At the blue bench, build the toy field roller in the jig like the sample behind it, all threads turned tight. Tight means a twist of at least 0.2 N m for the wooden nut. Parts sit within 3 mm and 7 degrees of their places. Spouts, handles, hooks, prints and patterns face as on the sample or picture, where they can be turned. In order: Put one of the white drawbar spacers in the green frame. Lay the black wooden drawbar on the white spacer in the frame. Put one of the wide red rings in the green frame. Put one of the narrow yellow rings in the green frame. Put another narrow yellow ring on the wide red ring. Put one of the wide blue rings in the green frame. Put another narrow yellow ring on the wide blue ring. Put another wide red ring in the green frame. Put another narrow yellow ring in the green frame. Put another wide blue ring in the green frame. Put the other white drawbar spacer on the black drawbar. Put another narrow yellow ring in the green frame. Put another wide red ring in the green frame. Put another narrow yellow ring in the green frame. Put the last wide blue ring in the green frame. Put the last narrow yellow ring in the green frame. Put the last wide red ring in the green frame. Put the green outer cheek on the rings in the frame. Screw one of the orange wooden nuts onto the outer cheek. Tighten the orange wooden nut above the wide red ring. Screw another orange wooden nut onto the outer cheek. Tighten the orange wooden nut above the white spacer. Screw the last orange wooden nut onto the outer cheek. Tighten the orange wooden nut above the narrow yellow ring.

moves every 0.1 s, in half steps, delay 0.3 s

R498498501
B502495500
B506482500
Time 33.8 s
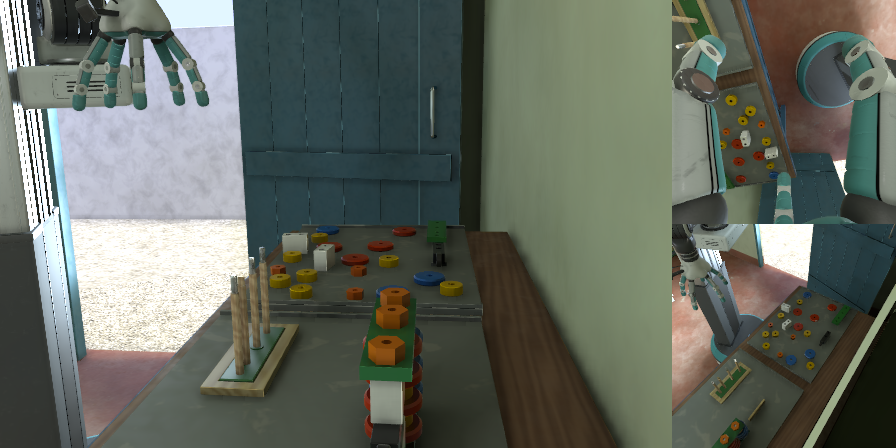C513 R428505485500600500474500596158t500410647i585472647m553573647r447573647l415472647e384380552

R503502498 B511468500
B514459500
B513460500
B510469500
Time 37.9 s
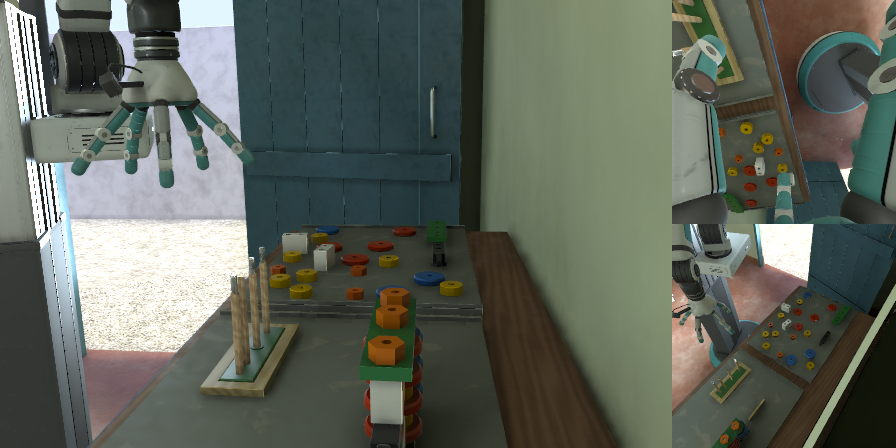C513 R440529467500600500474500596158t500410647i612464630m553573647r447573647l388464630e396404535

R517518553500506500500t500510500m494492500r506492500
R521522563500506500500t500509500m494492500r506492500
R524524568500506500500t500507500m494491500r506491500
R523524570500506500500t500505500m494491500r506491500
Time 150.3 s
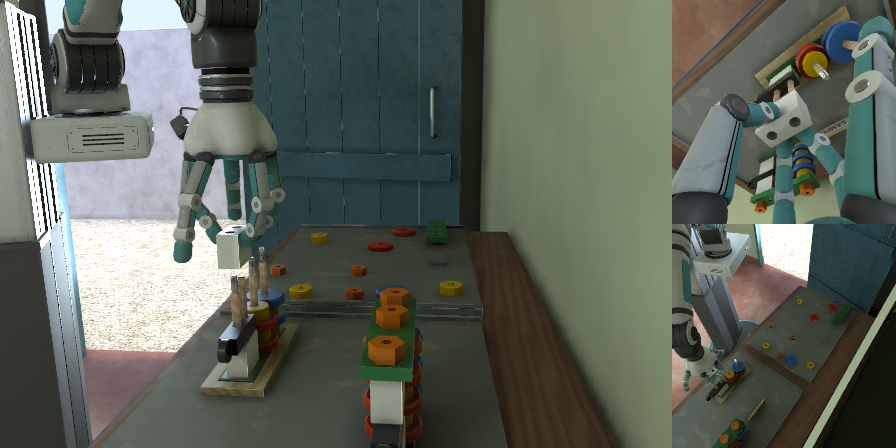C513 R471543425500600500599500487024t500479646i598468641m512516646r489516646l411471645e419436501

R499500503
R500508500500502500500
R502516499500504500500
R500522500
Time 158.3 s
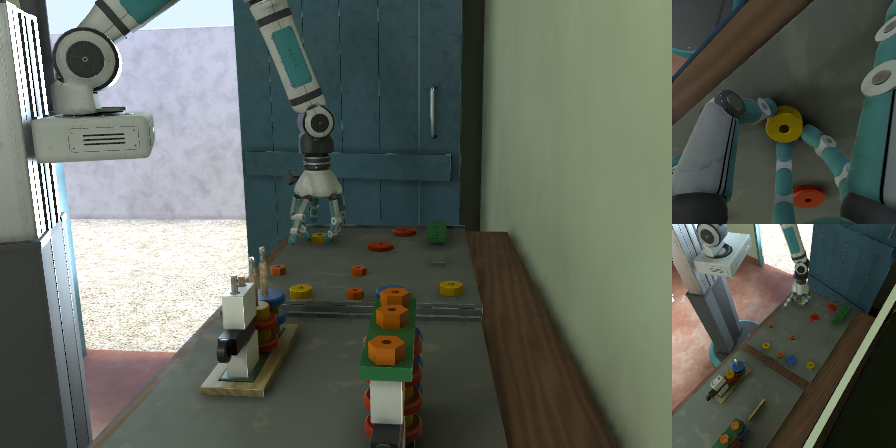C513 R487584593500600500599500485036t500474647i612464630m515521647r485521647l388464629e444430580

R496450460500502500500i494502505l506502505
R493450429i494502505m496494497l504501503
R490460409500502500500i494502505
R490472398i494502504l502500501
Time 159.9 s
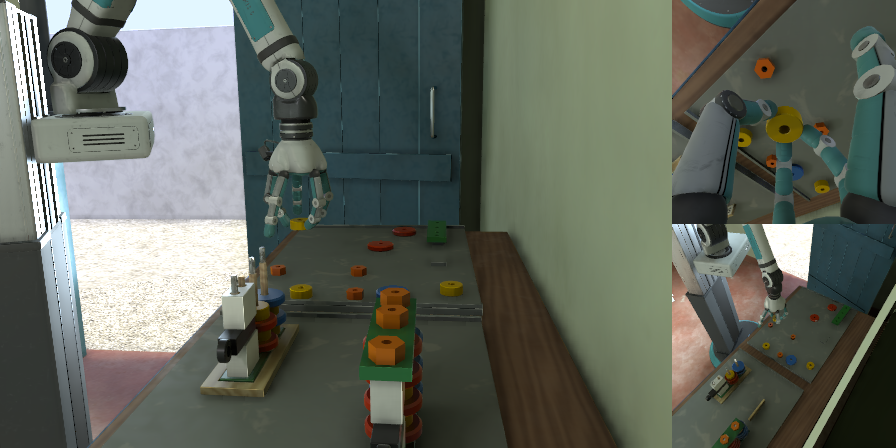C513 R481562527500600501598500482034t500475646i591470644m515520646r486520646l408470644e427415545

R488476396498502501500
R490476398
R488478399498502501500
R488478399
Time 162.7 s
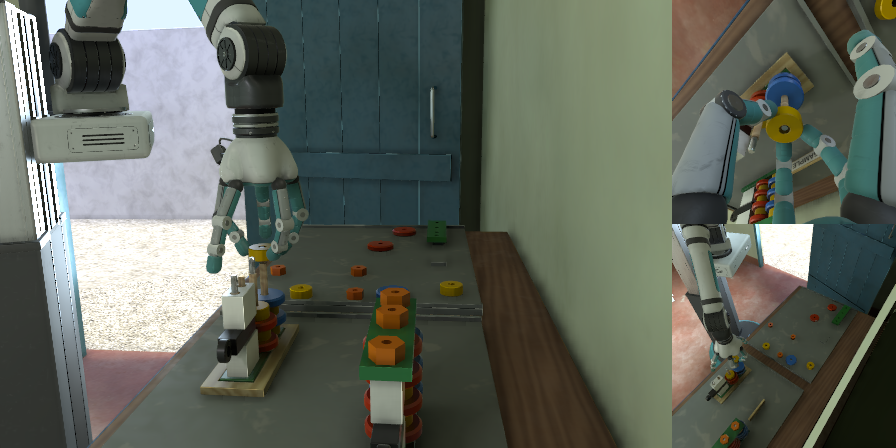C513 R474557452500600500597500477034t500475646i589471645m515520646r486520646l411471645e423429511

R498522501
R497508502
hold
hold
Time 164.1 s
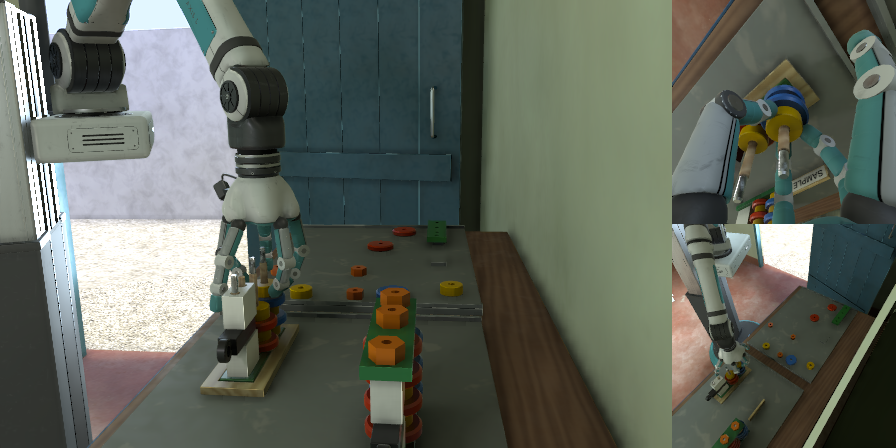C513 R474568453500600500597500477034t500475646i589471645m515520646r485520646l411471645e425434508

R497496502m501501500
R497478502t500499500r500501500
R498456501m501501500r499501500
R499428503t500498500i503499499m502502500r498502500l497499499
R502410511t500494500i508497496m504505500r496505500l492497496
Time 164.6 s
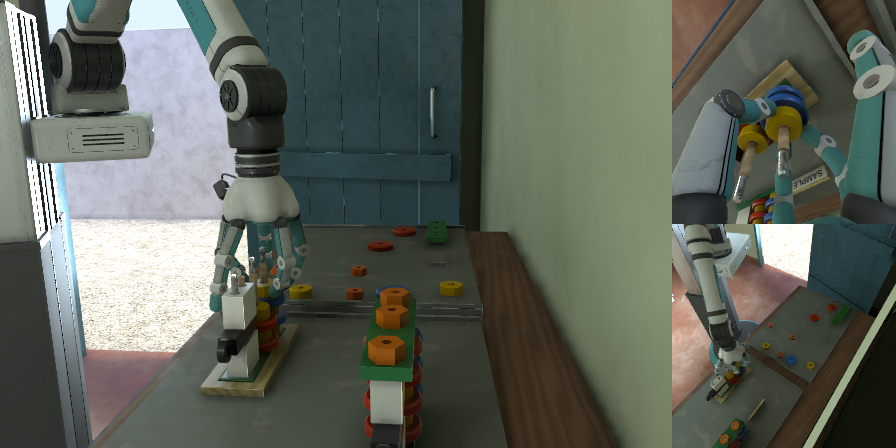C513 R474567453500600500597500477037t500474646i589471645m516521646r484521647l411471645e425434508

R513426544t500490500i515495491m505507500r495508500l487496493
R527456576t500488500i515495490m506509500r494509500l487496492
R536484593t500488500i514496490m507510500r493510500l487496491
R537502600t500489500i509497493m507510500r493510500l490497492
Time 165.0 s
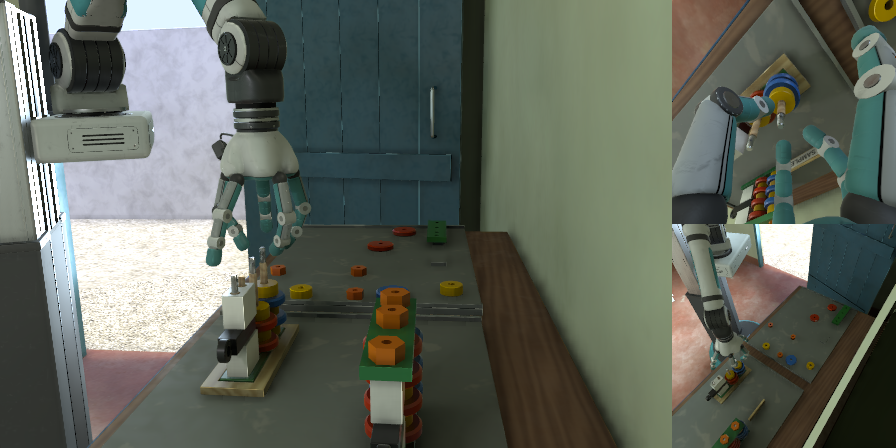C513 R475551455500600500597500477045t500470646i594469643m518525646r482524646l406469643e421426513

R537510600i506498495r495507500l492497493
R537514600l495498496
R536518598i502499498l497499497
R534522599
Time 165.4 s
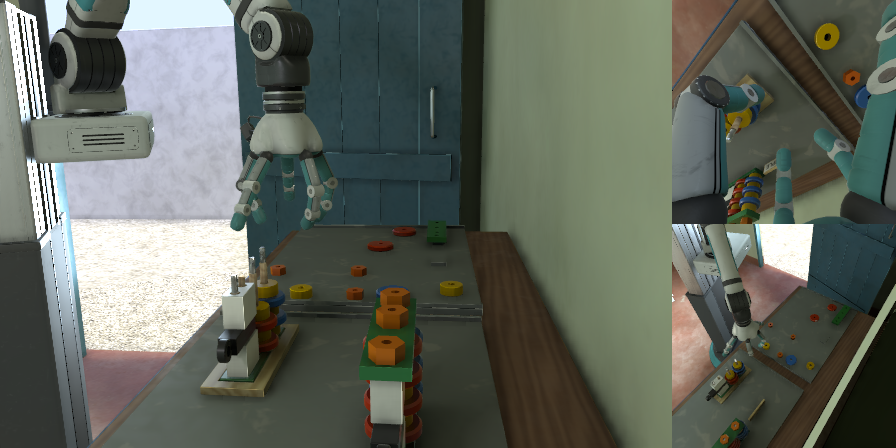C513 R483549476500600499597500477073t500455646i610464632m526536646r474536647l392465633e422420524

R534526599
R535528596l499500499
R535528596l499500500
R535526596
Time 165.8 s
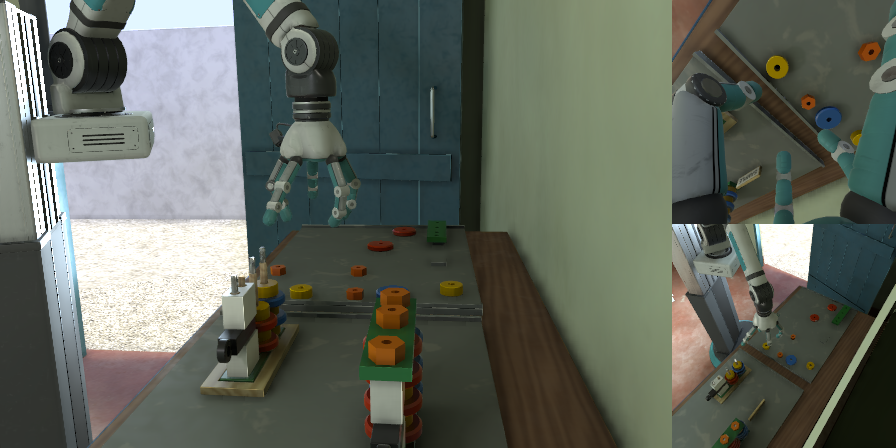C513 R492554500500600499597500477078t500453646i612463629m528538646r472538647l388463629e429419535

R535526596
R535526596
R535526596
R535528596
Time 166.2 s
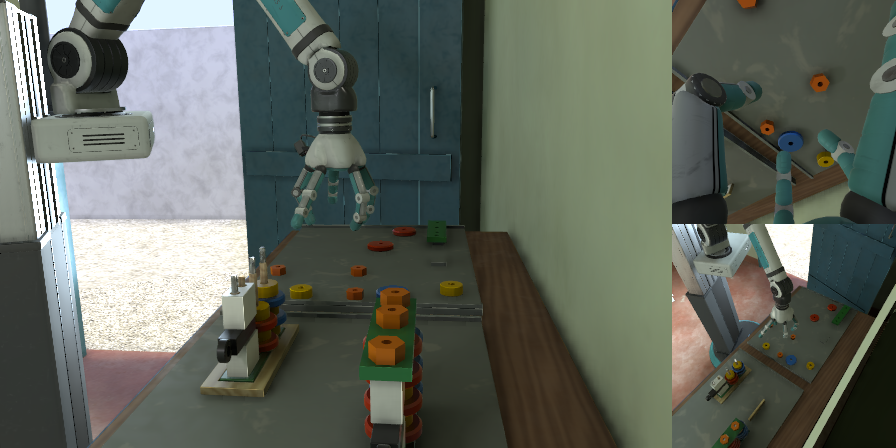C513 R499560519499600499597501477078t500453646i613463629m528538646r472538647l387463629e434421541

R536528593
R536526593
R535526596
R535528596
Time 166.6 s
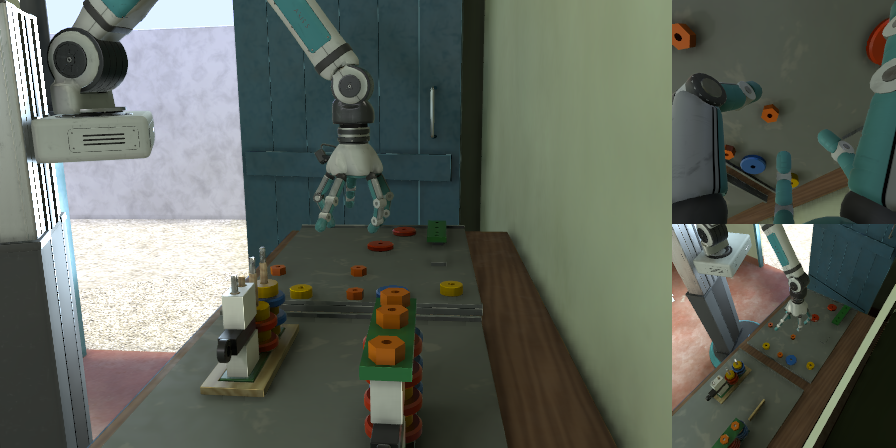C513 R508567541499600499597500477078t500453646i613463629m528538646r472538647l387463629e441426550

R533528593
R530528585
R521528560
R511526533
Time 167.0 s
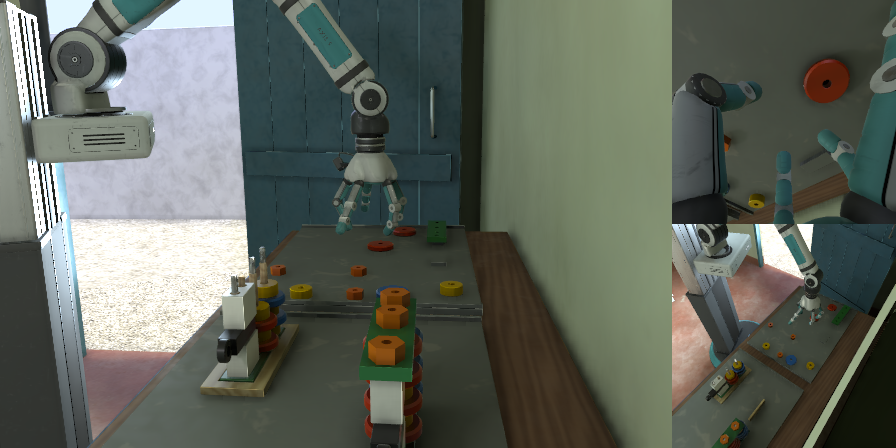C513 R516573562499600499597500477078t500453646i613463629m528538646r472538647l387463629e448432561

R505514511
R500502500
hold
hold
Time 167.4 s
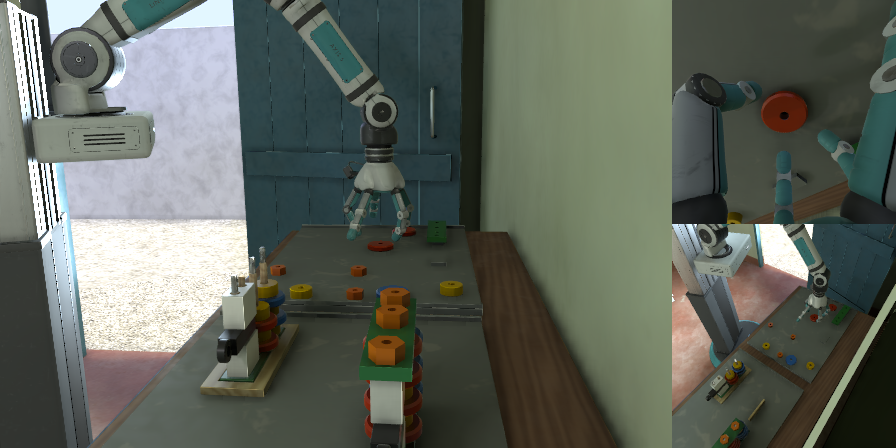C513 R520579574499600499597500477078t500453646i613463629m528538646r472538647l387463629e453440568

hold
hold
R498498497
R498498494
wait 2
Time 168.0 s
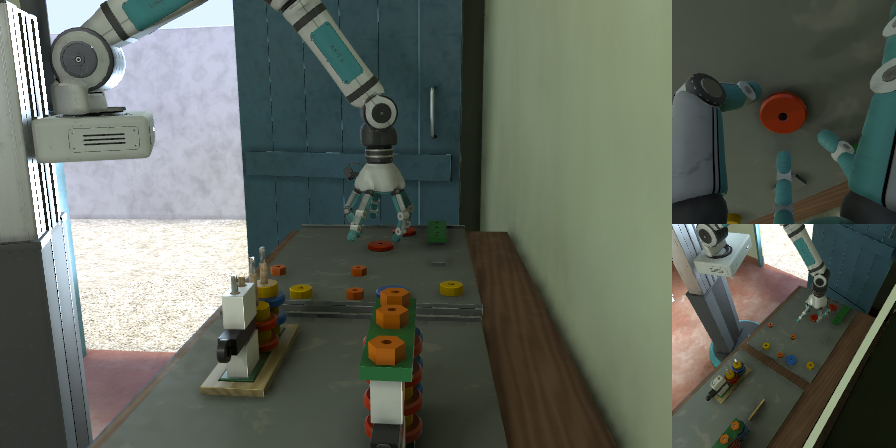C513 R520579574500600500597500477078t500453646i613463629m528538646r472538647l387463629e453440568

hold
R497510499t500503500m498498500r502497500
R499520498t500506500m496495500r504494500
R499520498t500509500m494492500r506492500
R499516498t500510500m493491500r507491500
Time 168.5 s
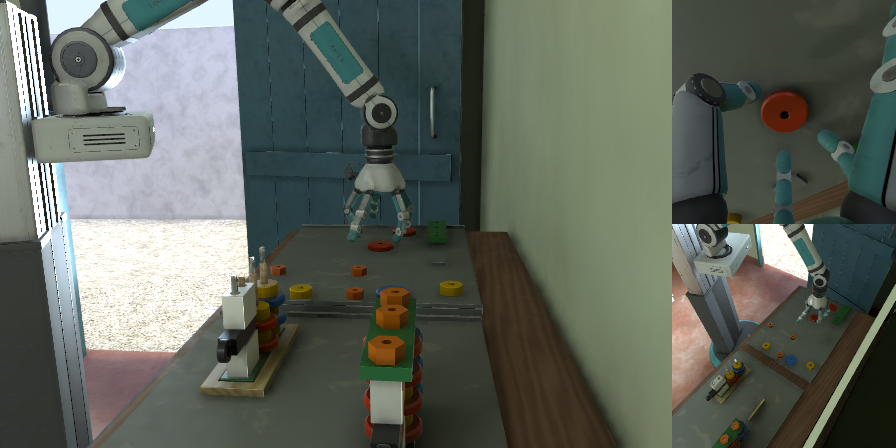C513 R520579574500600500597500477078t500453646i613463629m528538646r472538647l387463629e453440568

R499514498t500508500m495494500r504494500
R499508498t500503499i499500501m498497499r502497499l501500501
R499502498t500506498i495502505m497495498r504495498l503501503
R497500499t500508497i494502505m496494497r505494497l507502506
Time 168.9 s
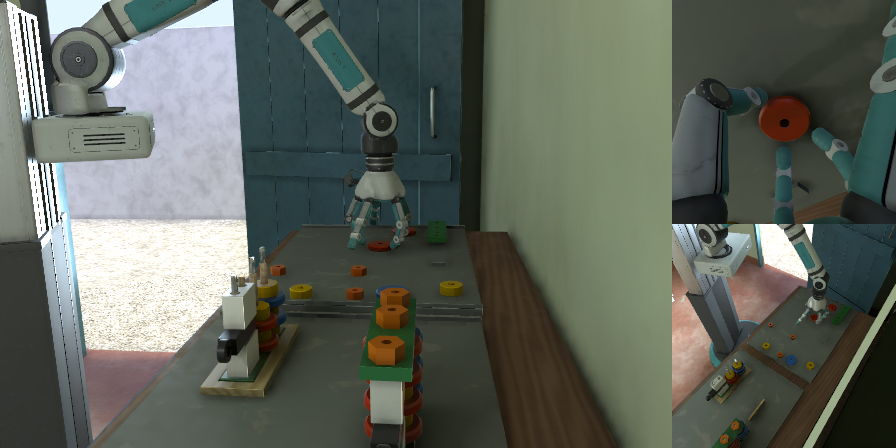C513 R520584573500600500597500477060t500462646i613463629m522531647r478531647l387463629e455443568

Ri494502505m496495498l507503506
Ri494502505m496495498l507502505
Ri494502505l506502505
R499496498i494502505l506502504
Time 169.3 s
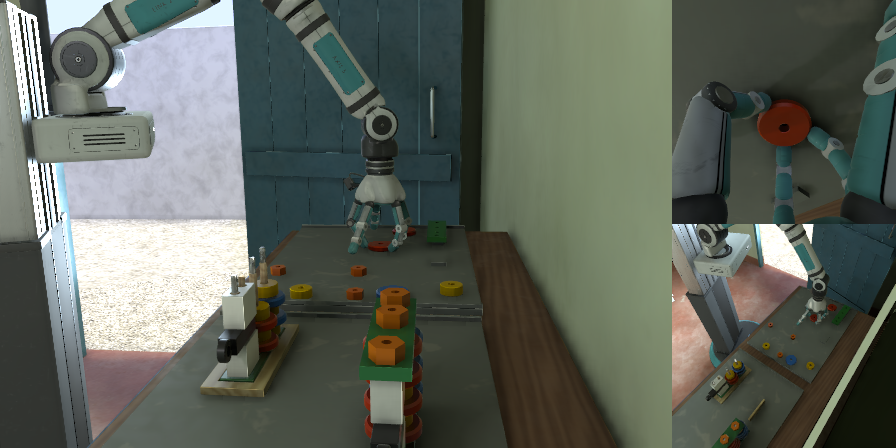C513 R520585573500600500597500477052t500466646i609465633m520528646r480527646l390464632e456444568

R498478497i494502504l506502504
R496458490
R486446466i499500501l505502503
R475444438i497501502l505502503
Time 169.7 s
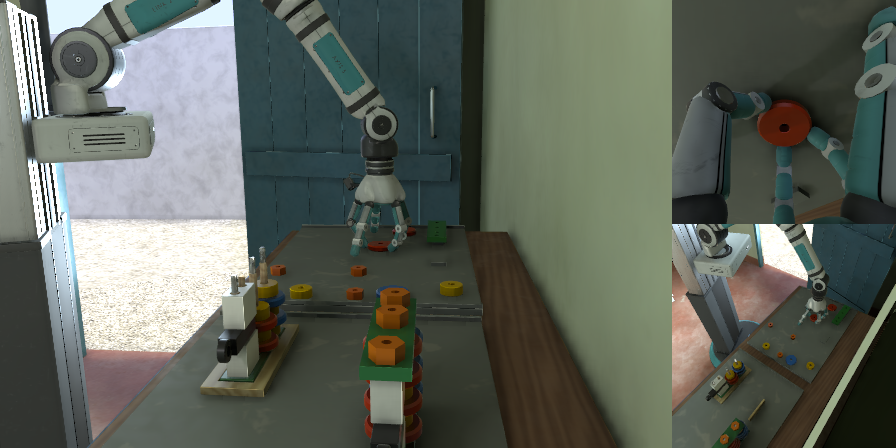C513 R520585573500600500597500477052t500466646i601467639m520528646r481527646l400467639e455442568

R468450416
R466460405i499501501l504501502
R464466402i499500500
R462466403i500500499l503501501
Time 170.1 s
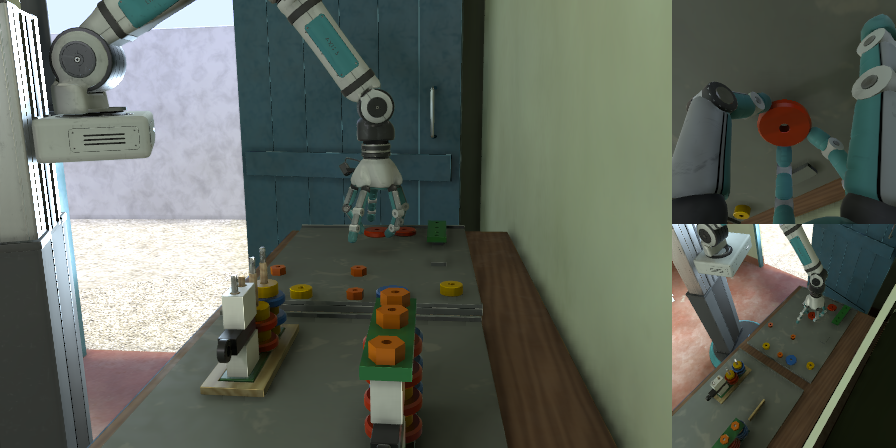C513 R517573564500600500597500477052t500466646i598468641m520528646r481527646l405469643e448433561

R463466405
R463466405i497501501l502501501
R464466402i495502503
R464466402i494502503
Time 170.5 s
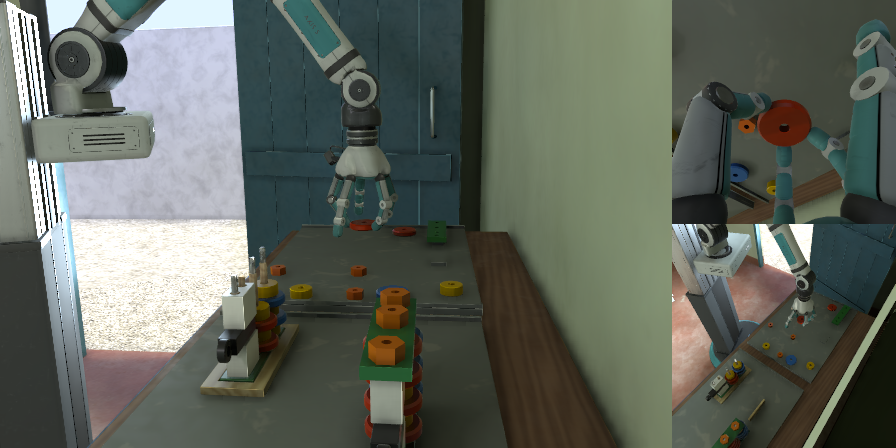C513 R510567545500600500597500477052t500466646i596469642m520528646r481527646l409470644e443427553

R465464404
R463466405
R463468405
R462472403
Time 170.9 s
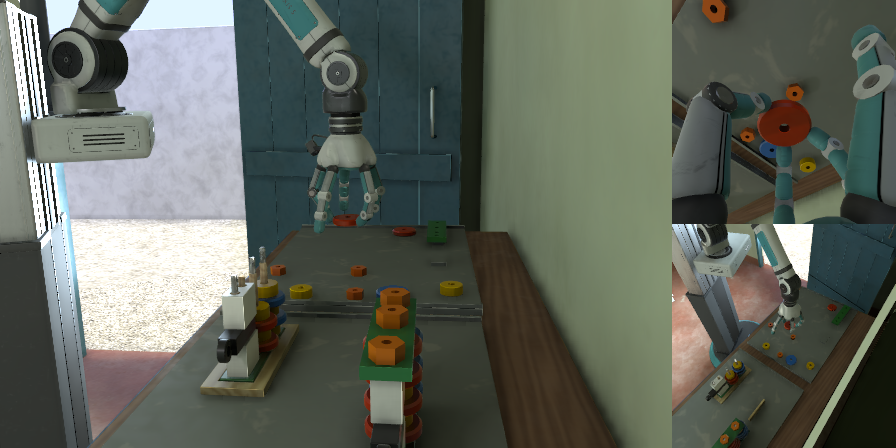C513 R502559523500600500597500477052t500466646i592470644m520528646r481527646l410471645e436422543

R462474403
R462478403
R461484401
R462490399
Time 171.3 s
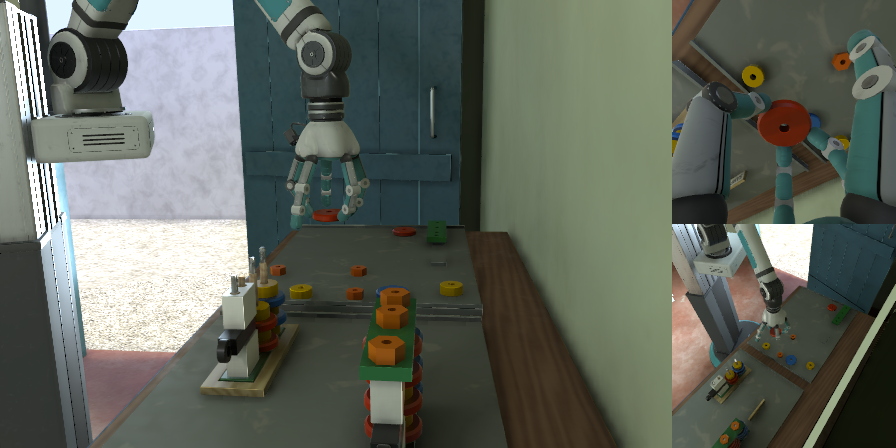C513 R493552499500600500597500477052t500466646i589471645m520528646r481527646l411471645e428419533

R462494399
R461496401
R461496401
R461496401
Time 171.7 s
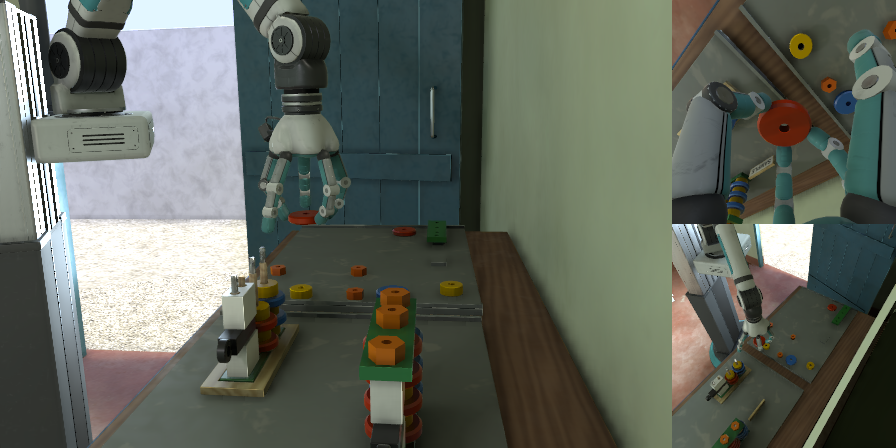C513 R485549476500600500597500477052t500466646i589471645m520528646r481527646l411471645e424421523

R463498405
R465500411
R473498432
R481496455
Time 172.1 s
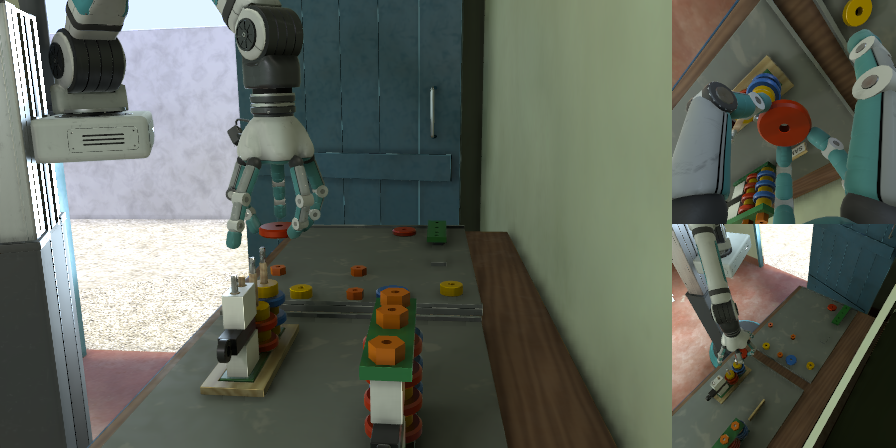C513 R478549457500600500597500477052t500466646i589471645m520528646r481527646l411471645e422425516

R490498480
hold
hold
Rr503495499
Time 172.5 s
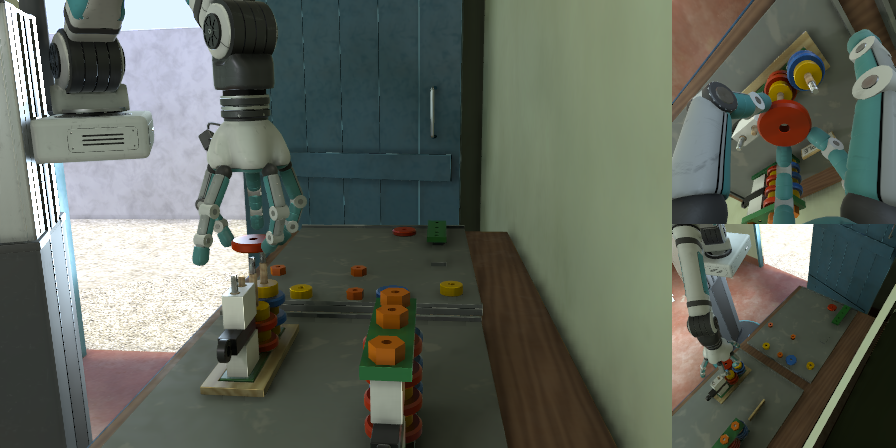C513 R472549440500600500597500477052t500466646i589471645m520528646r481527646l411471645e420430507

R498498501
hold
hold
R498498504
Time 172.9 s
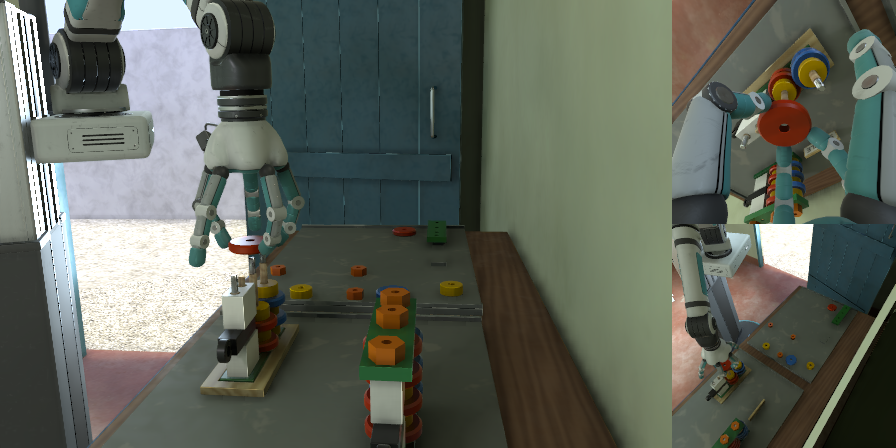C513 R472549440500600500597500477052t500466646i589471645m520528646r480527646l411471645e420430508

hold
hold
hold
R499506503
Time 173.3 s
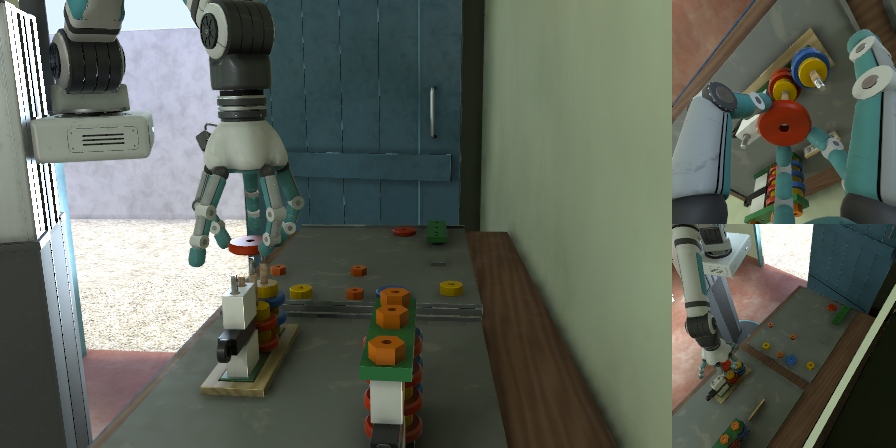C513 R472549440500600500597500477052t500466646i589471645m520528646r480527646l411471645e420430508

R499514503
R499520503
R498522501
R498526501
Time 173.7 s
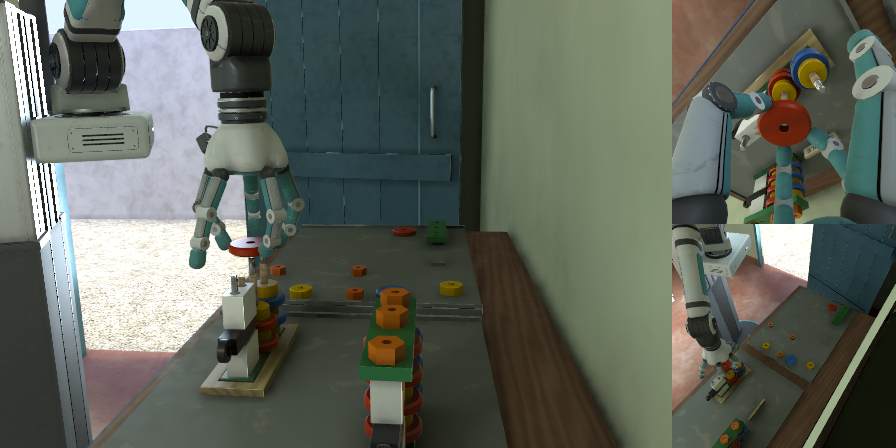C513 R472550440500600500597500477052t500466646i589471645m520528646r480527646l411471645e420430507

R498532501
R498544501
R498550501
R498542501m497495499r504494498
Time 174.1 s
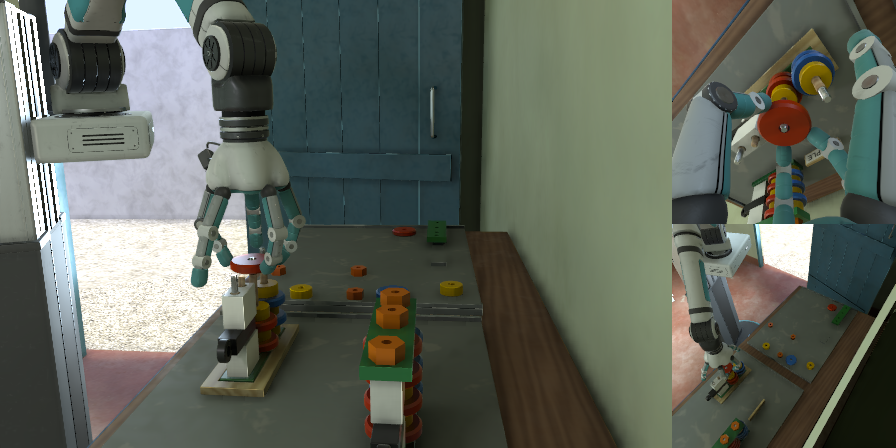C513 R472557440500600500597500477052t500466646i589471645m520528646r480527646l411471645e422434505

R499528503
R499512503
hold
R497498502
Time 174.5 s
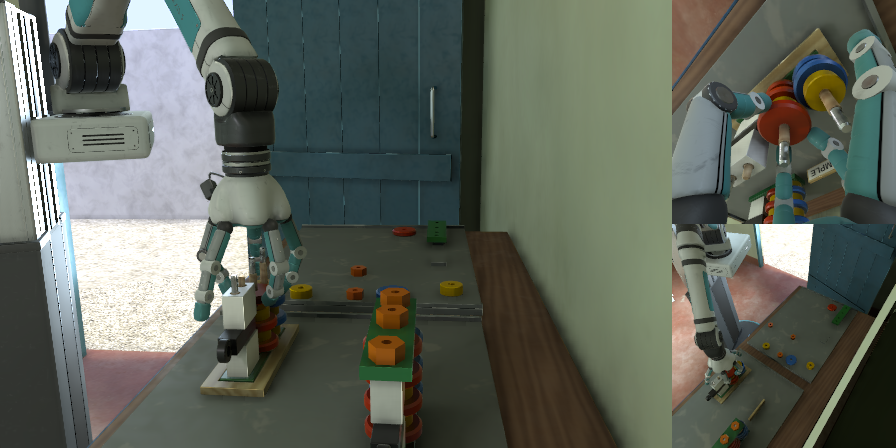C513 R472566440500600500597500477052t500466646i589471645m520528646r480527646l411471645e424438503

hold
Rt500505498m497496498r503496498
R498500501t500502500m499499500r501499500
Rt500499500m500501500r500501500
hold
R498494501t500499500m501501500r499501500
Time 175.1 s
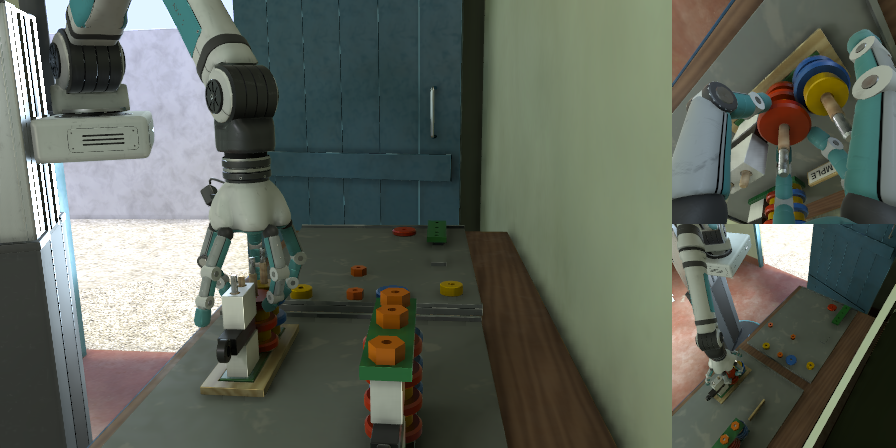C513 R472567440500600500597500477052t500466646i589471645m520528646r480527646l411471645e424439502

R498478501t500499500
R499454503t500497500m502502500r498502500
R500426504t500495500i508497496m503504500r496505500l492497496
R505410508i513496492l487496492
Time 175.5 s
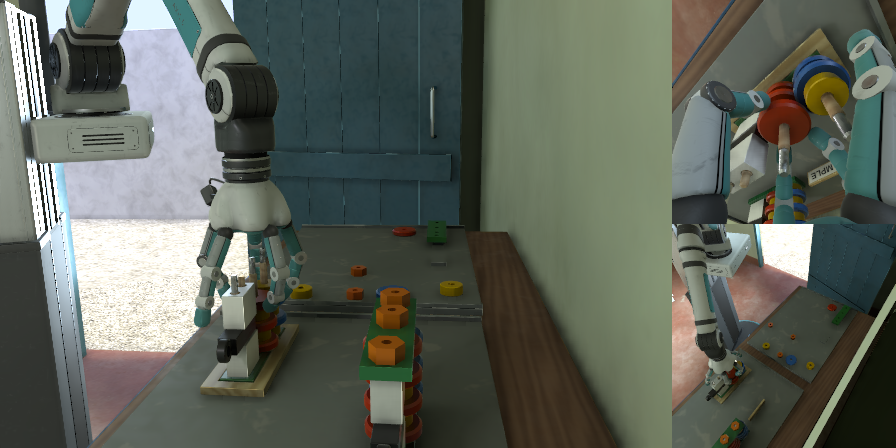C513 R472567440500600500597500477055t500464646i589471645m521529646r479528647l411471645e424439502

R533428529i513496492l486495491
R563462550i513496491l487496491
R577494562i510497493l489496492
R582512566t500499501i508497493l492497493
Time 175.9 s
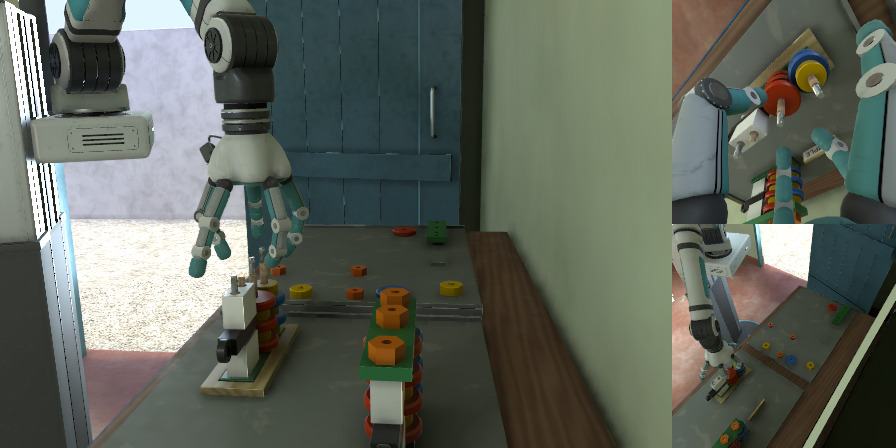C513 R475549443500600500597500477065t500459646i600468639m524533647r476533647l400468639e422430509

R582522566i505498495
R580528566l497499497
R578532567
R578534564
